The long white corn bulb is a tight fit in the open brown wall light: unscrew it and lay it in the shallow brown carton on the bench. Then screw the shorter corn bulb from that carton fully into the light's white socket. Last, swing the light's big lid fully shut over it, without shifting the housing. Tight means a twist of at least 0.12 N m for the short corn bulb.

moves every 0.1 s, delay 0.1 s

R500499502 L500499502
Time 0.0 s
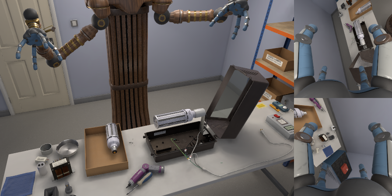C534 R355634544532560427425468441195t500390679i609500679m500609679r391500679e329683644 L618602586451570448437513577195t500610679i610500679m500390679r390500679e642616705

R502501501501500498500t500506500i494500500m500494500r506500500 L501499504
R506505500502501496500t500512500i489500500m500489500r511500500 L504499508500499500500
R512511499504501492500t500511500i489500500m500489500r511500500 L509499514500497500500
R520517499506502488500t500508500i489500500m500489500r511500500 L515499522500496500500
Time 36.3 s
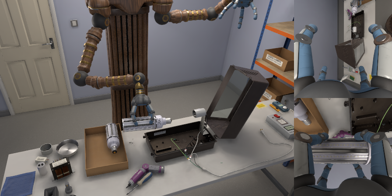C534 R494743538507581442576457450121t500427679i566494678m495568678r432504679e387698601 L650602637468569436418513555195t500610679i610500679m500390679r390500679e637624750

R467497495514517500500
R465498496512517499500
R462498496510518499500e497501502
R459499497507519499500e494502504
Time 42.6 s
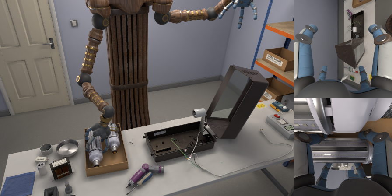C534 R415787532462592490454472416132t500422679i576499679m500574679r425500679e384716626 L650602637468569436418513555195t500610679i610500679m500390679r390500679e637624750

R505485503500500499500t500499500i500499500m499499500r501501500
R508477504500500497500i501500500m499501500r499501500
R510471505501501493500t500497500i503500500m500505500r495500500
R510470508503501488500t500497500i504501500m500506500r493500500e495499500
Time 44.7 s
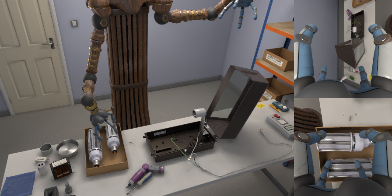C534 R435773553536593508451526417141t500419679i580500679m500580679r420500679e390726649 L650602637468569436418513555195t500610679i610500679m500390679r390500679e637624750

R509522503
R510524504e505502502
R508522504
R505517502
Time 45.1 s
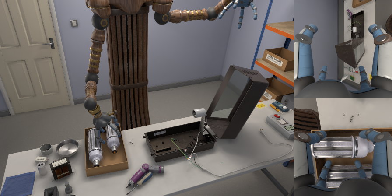C534 R439782554536593508450526417141t500419679i580500679m500580679r420500679e393727650 L650602637468569436418513555195t500610679i610500679m500390679r390500679e637624750

R504513502
R502508501
R500506501
R500504501501501499500t500503500i497501500m498501500r500499500
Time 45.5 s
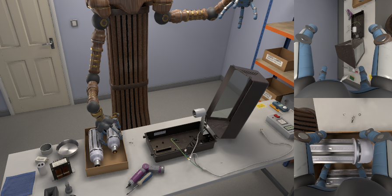C534 R441787554536593507451525417140t500419679i580499679m501578679r419500679e395728651 L650602637468569436418513555195t500610679i610500679m500390679r390500679e637624750

Rt500509500i492501500
Rt500512500i488500500
Rt500512500i488500500
Rt500511500i488500500
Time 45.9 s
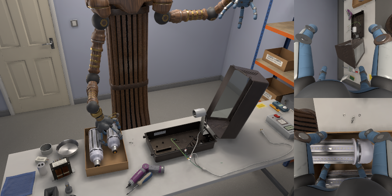C534 R441787554537593508451527417136t500424679i572500679m501579679r418500679e394727650 L650602637468569436418513555195t500610679i610500679m500390679r390500679e637624750

R498503500t500512500i488500500
Rt500511500i501500500
Rt500512500i502500500m500501499
Rt500512500r500499500
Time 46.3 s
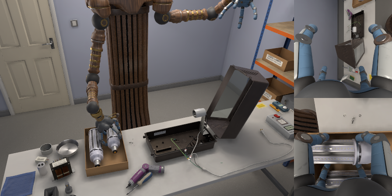C534 R441788554537592509451527417127t500433679i567500679m500579679r418500679e394727650 L650602637468569436418513555195t500610679i610500679m500390679r390500679e637624750

Rt500505499i486500498m500486499r515499500
Rt500513497i472500494m499471497r530499498
Rt500522494i463500490m499460494r542499494
Rt500523494i465503490m501465494r537496495
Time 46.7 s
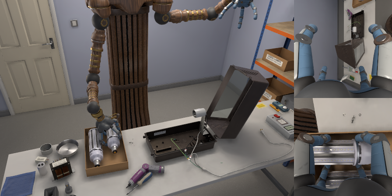C534 R441788554536593508450526417119t500435679i564498678m498574679r423504679e395728651 L650602637468569436418513555195t500610679i610500679m500390679r390500679e637624750

Rt500523494i467505491m505469495r532491495
Ri468508491r531488495
Rm507470495r531487496
Ri468509491r531486496
Rm508470495r531485495
R498496501i468510491m509470495r531483495
R498490501
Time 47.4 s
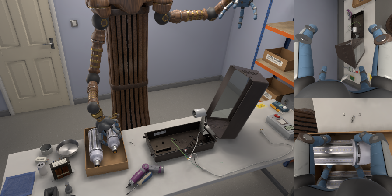C534 R441788554536593508450526417116t500436678i561496678m496571679r426507679e395728651 L650602637468569436418513555195t500610679i610500679m500390679r390500679e637624750

R499480500i468511491m510470495r531481495
R499469499500499500500
R501458498500496500500i469511491m513470495r532480495e485492482
R503452497500492500500e479488474
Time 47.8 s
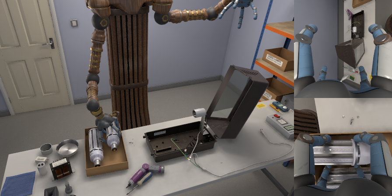C534 R442781554536593508451526417116t500436678i561497678m495572679r425505679e394727650 L649602636468569436418513555195t500610679i610500679m500390679r390500679e637624750

R506452497500486500500i469512491m515471495r532479494e478483466
R508455496500482501500e478479461
R511460496499480503500i468513491m516471495r532478494e475474457
R514466497497480505500i468514490m517471495r532477494e471469455
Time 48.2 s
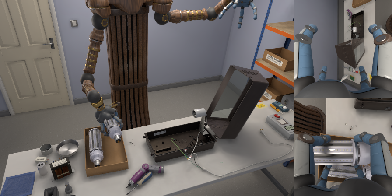C534 R445760552532594515470525408116t500436678i561497678m495571679r425505679e382718633 L650602637468569436418513555195t500610679i610500679m500390679r390500679e637624750

R515472498494481508500e471465456 L498499502
R515477499491483510500e475463457
R516480500489484511500i468515490m519471495r531477494e480461458
R517482501488485511500e485458457
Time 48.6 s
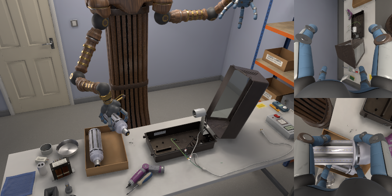C534 R452749551514598511494512401116t500436678i561497678m495571679r425505679e371703615 L650602637468569436418513555195t500610679i610500679m500390679r390500679e637624750

R518485500487486511500m520471494e493460459
R520487500487486510500e504470466
R522487500486485509500t499522495i468516490m521471494
R522488501486485509500
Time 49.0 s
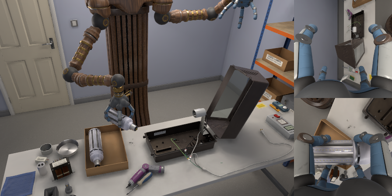C534 R460744550497600492516493401116t500436678i561497678m495571679r425505679e371690601 L650602637468569436418513555195t500610679i610500679m500390679r390500679e637624750

R523490501485486508500t499522495i468517490m523471494
R524491501484486507500
R525493501483486506500
R526494501483486506500e519486482
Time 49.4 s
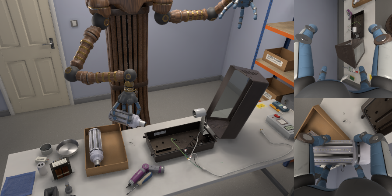C534 R471741549489594468539474411116t500436678i561497678m495571679r425505679e378684593 L650602637468569436418513555195t500610679i610500679m500390679r390500679e637624750

R528495501483486505500t499522495i468518490m523471494e520486482
R528496500483485504500e520488484
R529498501483485502500e519492488
R530498502483486501500t499523495i467519489m523471493e519492489
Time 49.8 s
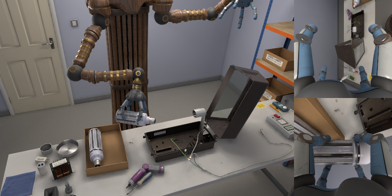C534 R484739547492582443559458431116t500436678i562497678m496571679r425505679e386679586 L650602637468569436418513555195t500610679i610500679m500390679r390500679e637624750

R530500502482485501500e519499494
R530501501482485500500e518504498
R532502502482486499500t499523495i467520489e518503497
R532502502482486498500e520499495
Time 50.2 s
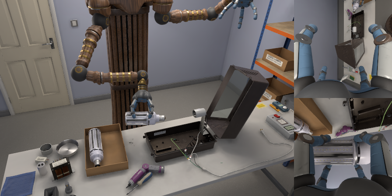C534 R499740547506564423572444459116t500436678i562497678m496571679r425505679e394679584 L650602637468569436418513555195t500610679i610500679m500390679r390500679e637624750

R534503502482486497500e522500495
R535504502482487496500e525503497
R536505503482490495500e531507500
R537504505483492495500
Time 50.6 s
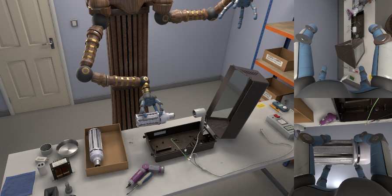C534 R515741547524540412574434490116t500436678i562497678m496571679r425505679e405681583 L650602637468569436418513555195t500610679i610500679m500390679r390500679e637624750

R536503506486495496500
R534503506489497496500
R531502507492499497500e537511508
R528501507495500498500e535507507
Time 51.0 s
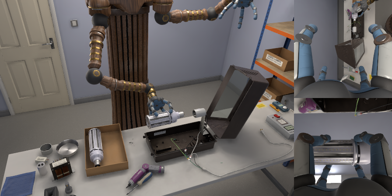C534 R532743549532521408570429509116t500436678i562497678m496571679r425505679e420686586 L650602637468569436418513555195t500610679i610500679m500390679r390500679e637624750

R522499506
R516499505
R510498503
R505499502
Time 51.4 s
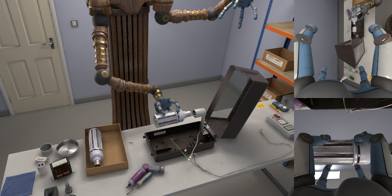C534 R542743551532518407569429510116t500436678i562497678m496571679r425505679e428688588 L650602637468569436418513555195t500610679i610500679m500390679r390500679e637624750

R501498502
hold
hold
R498498500499500500500
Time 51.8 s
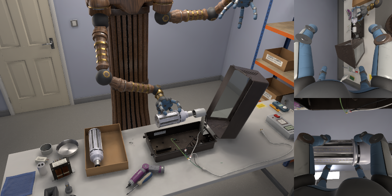C534 R543743551532518407569429510116t500436678i562497678m496571679r425505679e429688589 L650602637468569436418513555195t500610679i610500679m500390679r390500679e637624750

Rt499523494i468521489r532477493
R499498501t499523494
R501498502499500501500t499523495
R502499503499500502500
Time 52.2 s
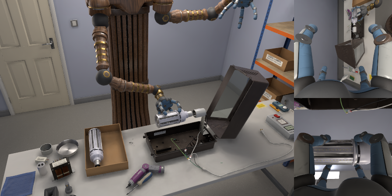C534 R543743551532517407570429511116t500435678i562497678m496571679r425505679e430689589 L650602637468569436418513555195t500610679i610500679m500390679r390500679e637624750

R503499503499501502500
R504499503499501502500
R504499503499500501500
R504498503
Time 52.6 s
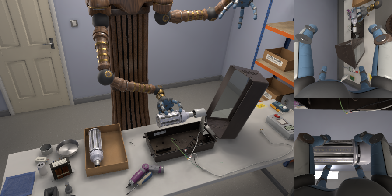C534 R545744552531517406572432511116t500436678i562497678m496571679r425505679e433689590 L650602637468569436418513555195t500610679i610500679m500390679r390500679e637624750

R504498503
R504498503
R503498502e509498501
R503498502t499523495e509498500
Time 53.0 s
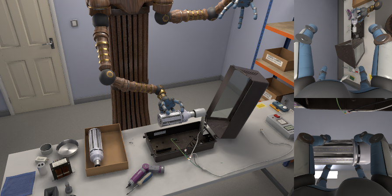C534 R548744553531517406572431511116t500436678i562497678m496571679r425505679e435689590 L650602637468569436418513555195t500610679i610500679m500390679r390500679e637624750

R503497502t499523495
R502497503t499523495
R502497503t499523495
R502498503t499523495
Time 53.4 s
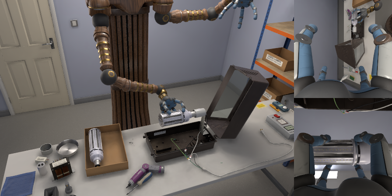C534 R550744553531517406572431511116t500435678i562497678m496571679r425505679e437689591 L650602637468569436418513555195t500610679i610500679m500390679r390500679e637624750

R502498502t499523495
R502498502t499523495
R502498502t499523495
R502498502t499523495
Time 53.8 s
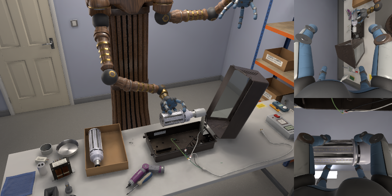C534 R551744554531517406572431511116t500435678i562497678m496571679r425505679e438689591 L650602637468569436418513555195t500610679i610500679m500390679r390500679e637624750

R502498502t499523495
R502498502t499523495
R498498501t499523495
Rt499523495
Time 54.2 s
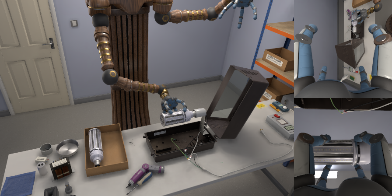C534 R552744554531517406572431511116t500435678i562497678m496571679r425505679e439690591 L649602637468569436418513555195t500610679i610500679m500390679r390500679e637624750

Rt499523495
Rt499523495
Rt499523495
Rt499523495
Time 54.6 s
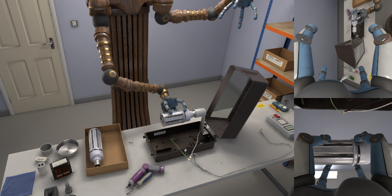C534 R552744554531517406572431511116t500435678i562497678m496571679r425505679e439690591 L650602637468569436418513555195t500610679i610500679m500390679r390500679e637624750

R499498501t499523495
R500498501503500502500t499523495
R500497502507500503500t498523495
R501496502512500504500t498523495
R501495501516500506500t498523495
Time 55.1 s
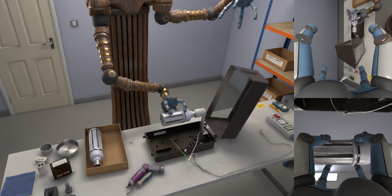C534 R552744554530525408574432506116t500435678i562497678m496571679r425504679e437689590 L649602637468569436418513555195t500610679i610500679m500390679r390500679e637624750

R501495501518500506500t498523495
R501495501518500506500t498523495
R501495501517500506500t498523495
R501495501517500506500t498523495
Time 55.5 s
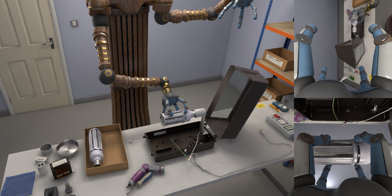C534 R552743554526550418579440489116t500435678i562497678m496571679r425504679e434686587 L649602637468569436418513555195t500610679i610500679m500390679r390500679e637624750

R501496501518500506500t498523495 L498499501
R502496501518500506500t498523495
R502496501517500506500t498523495
R502496501517500506500t498523495
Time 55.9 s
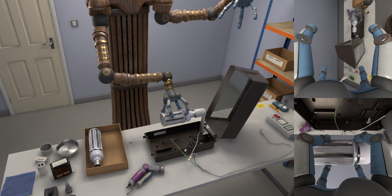C534 R552742554521572434584452474116t500435678i562497678m496571679r425504679e435683585 L649602637468569436418513555195t500610679i610500679m500390679r390500679e637624750

R502496500518500506500t498523495
R502496500518500506500t498523495
R502497500518500506500t498523495
R502497500518500506500t498523495
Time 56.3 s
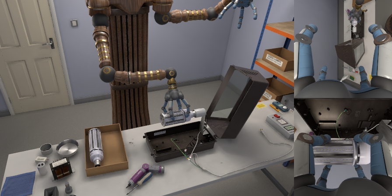C534 R552741554514588455587467463116t500435678i562497678m496571679r425504679e439679584 L649602637468569436418513555195t500610679i610500679m500390679r390500679e637624750

R502497500518500506500t498523495
R502497500517500506500t498523495
R502497500517500506500t498523495
R502498500518500506500t498523495
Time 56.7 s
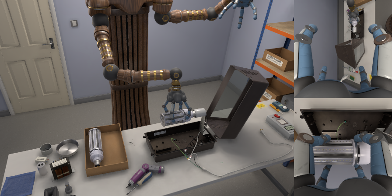C534 R553741553506597476589484457116t500435678i562497678m496571679r425504679e444676583 L649602637468569436418513555195t500610679i610500679m500390679r390500679e637624750

R502498500518500506500t498523495
R502498500517500506500t498523495
R502498500517500506500t498523495
R502498501517500505500t498523495
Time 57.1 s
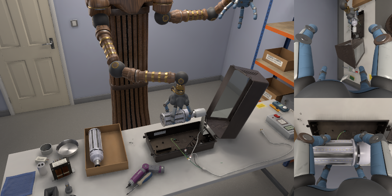C534 R553741552497600506589506455116t500435678i562497678m496571679r425504679e458668584 L649602637468570436418513555195t500610679i610500679m500390679r390500679e637624750

R501499502513500504500t498523495
R501499502508499503500t498523495
R500499503504499501500t498523495
R500499504t498523495
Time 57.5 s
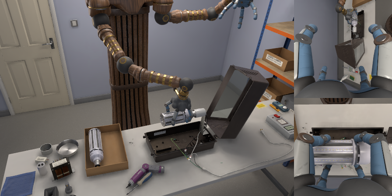C534 R553740552491597522588518457116t500435678i562497678m495571679r425504679e467664586 L650602636468569436418513555195t500610679i610500679m500390679r390500679e637624750

Rt498523495
Rt498523495
Rt498523495
R499499504t498523495
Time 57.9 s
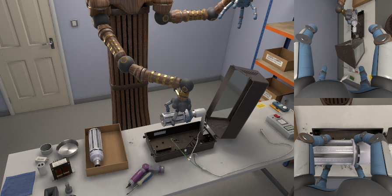C534 R553740552491597523588518457116t500435678i562497678m495571679r425504679e467663587 L649602637468569436418513555195t500610679i610500679m500390679r390500679e637624750

R497499503t498523495
R495498503t498523495
R494498502t498523495
Rt498523495
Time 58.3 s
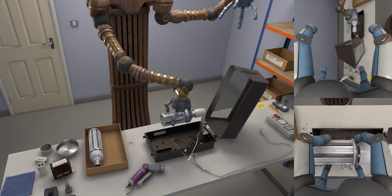C534 R553741552492597523588518457116t500436678i562498678m495572679r425505679e466664586 L650602637468569436418513555195t500610679i610500679m500390679r390500679e637624751

Rt498522495 L497498502
R496498503t498522495
Rt498522495m523470494
R497499503t499517496i473511493m514475496r527485496
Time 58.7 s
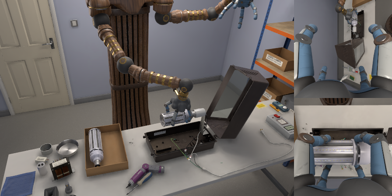C534 R552741552492597523588518457116t500436678i562498678m496572679r425505679e465664586 L650602637468569436418513555195t500610679i610500679m500390679r390500679e637624750

R497499503501500501500t500506499i491504499m504492500r508496500
R498499503t500499500i501500500m500501500r499500500
R499499503t500498500m501501500r499499500 L497499501
R499499503t500498500i502501500m501501500r499498500
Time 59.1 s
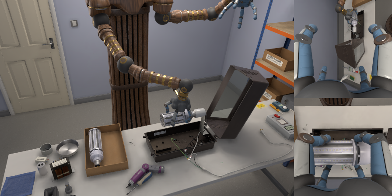C534 R552741552492597524588518457119t500435679i562497679m494574679r423507679e466664586 L650602637468569436418513555195t500610679i610500679m500390679r390500679e637624750

R500499503t500498500i503501500m502502500r499498500
Rt500497500i503501500m502503500r498498500
R497500502501500497500t500489500i513501500m505508500r492496500
R493500500502501494500t500494500i508501500m506504500r497495500
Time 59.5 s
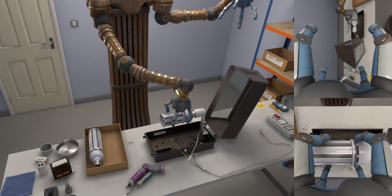C534 R553741553493597525589518457129t500429679i568499679m495578679r418505679e466664586 L650602637468569436418513555195t500610679i610500679m500390679r390500679e637624750

R488501498503503489500t500492500i511501500m506508500r493494500 L497498501
R485501497505504484500t500496500i505501500m503504500r498497500
R483502496506505481500m501502500r498498500
R484502496506505480500t500503500i498500500m500497500r503500500
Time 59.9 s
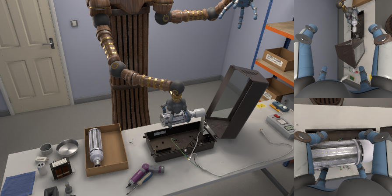C534 R549742551514594530588502453143t500422679i577500679m501584679r413500679e448675584 L649602637468569436418513555195t500610679i610500679m500390679r390500679e637624750

R485502498504505480500m499495500r508500500e458529505
R487502498502504480500i495500500m499492500r512500500
R487502499499503479500t500504500i495500500m500489500r512500500
R487503499497503478500t500503500m500496500r502500500
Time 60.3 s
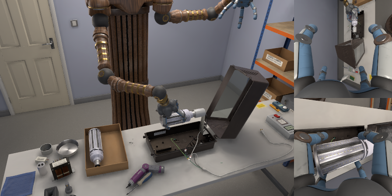C534 R544742550544585531582477448131t500426679i573500679m500577679r425500679e428690590 L650602637468569436418513555195t500610679i610500679m500390679r390500679e637624750

R488502499495502478500t500506500i492500500m500494500r504500500
R489502499494501478500t500508500i489500500m500492500r506500500
R489502499494501478500t500508499i489500499m500490499r509500499
R490504499494500478500t500501500i499500500m500499500r501500500
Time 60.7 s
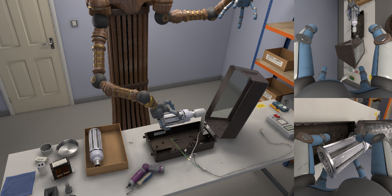C534 R541743549570568523568447449113t500435678i562500678m500568678r431500679e415706604 L649602637468569436418513555195t500610679i610500679m500390679r390500679e637624750

R491504499494499477500t500502500i501500500m500500501r504500500
R491503499494498477500t500503501i500500501m500501501r505500501
R492503498494496477500r505500500
R493503499493495477500t500504500i497500500r505500500
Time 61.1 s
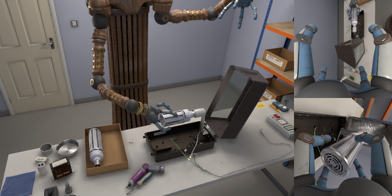C534 R538744548588543521548423458111t500438679i562500679m500568679r435500679e412715616 L650602637468569436418513555195t500610679i610500679m500390679r390500679e637624750

R494503499493495477500t500501500i498500500m500498500r502500500
R495503500493494478500t500505499i493500499m500492499r507500499
R495502499491492478500t500501500i499500500m500498500r502500500
R497501499488492479500m500495500r502500500
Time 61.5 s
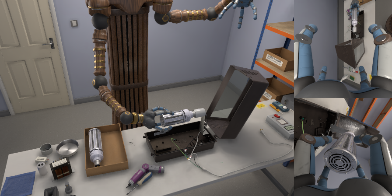C534 R537744547595514526522407471102t500442678i558500679m500564679r441500678e416716617 L650602637468569436418513555195t500610679i610500679m500390679r390500679e637624750

R498500499481493480500m500496500
R498500501472495482500i501500500
R498499501463498484500e507494492
R498499502457499485500
